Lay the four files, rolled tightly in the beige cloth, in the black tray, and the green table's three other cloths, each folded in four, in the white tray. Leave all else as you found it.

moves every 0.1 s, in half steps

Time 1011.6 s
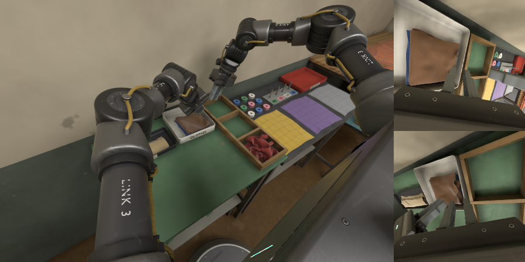C548 R523623410466592482579538548019e597540388 L508629398529583548575449543018e468558307

L473466471490502508500
L486482484494500506500
L496494495
hold
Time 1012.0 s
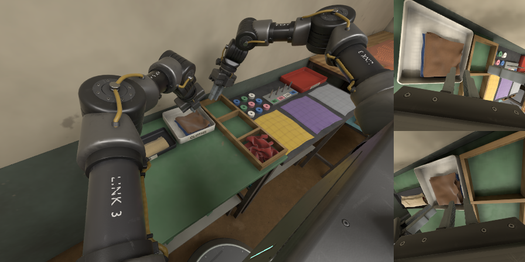C548 R523622410466592482579538548019e597540388 L505624394525586544577455545018e467553306

hold
R518494490502500497500 L491490480496502502500
R540488478505500492500 L481480459491502504500
R565482465509498487500e552468493 L467470434485502505500
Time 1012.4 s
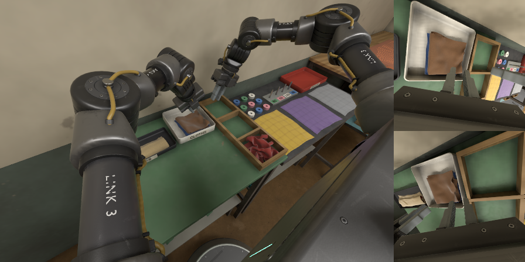C548 R527622408469594484580535548019e601539388 L503622391524588541578457546018e464550305

R583478456511498483500e561464489 L459466412479502508500
R586482451509498482500e560468488 L452466405477502509500
R580488449508498484503e552476488 L453474406479502508503
R573496449508498484500 L452484405480504509500
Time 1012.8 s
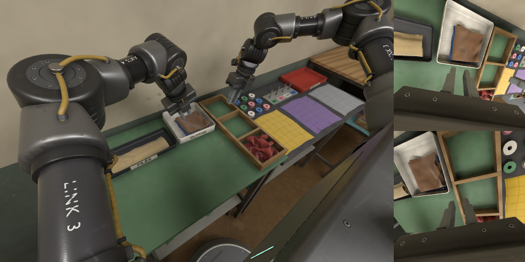C548 R544618398480597490583522552019e614532386 L494616372519594528581469550018e453541298

R566502449507498485504 L450492404482504510505
R562506447507498485500 L446492399482506510500
R562508444507498485500 L445494393482506510503e447470452
R560508443506498487500 L445494393485508509500
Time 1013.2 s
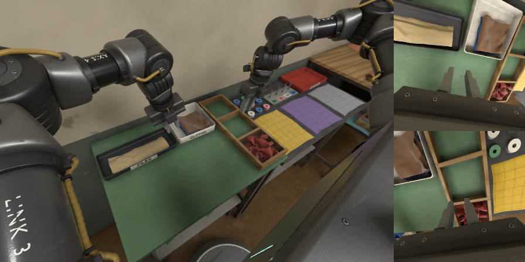C548 R557619387490599496584511553023e622531384 L482614352513598516584481550026e441535289

R558510447506498487500 L446496399485508509500e453466447
R548510455505498489500 L451496409486508507500e465470454
R541508462504500490503e508492495 L459498424488508507504e474470459
R530506472503500492500 L470500443490506505500e482480472
